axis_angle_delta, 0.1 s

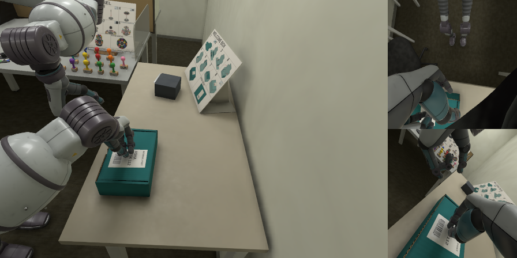R 686 -30 855, 21 1 -98, 0 100 1, 0, tips 21 50 153, 30 66 155, 6 63 154. L 564 78 929, 59 49 -64, 49 41 77, 30, tips 21 -24 154, 21 -93 155, 9 -55 93. Base. Camera 840 -486 1384, 9 74 -67, 99 -2 11

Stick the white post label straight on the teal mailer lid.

right position: -2.1 0.1 -0.4; rotation: -0.51 0.81 0.28 0.2; gripper: 0.0; thumb: 0.1 0.1 -0.1; index: 0.0 -0.1 -0.1; middle: 0.0 0.0 0.0
left position: -0.1 0.1 0.0; rotation: 0.90 0.06 0.43 0.1; gripper: 3.0; thumb: 0.0 0.0 0.0; index: -0.1 0.0 0.0; middle: 0.0 0.1 -0.1
base: 0.0 0.0 0.0
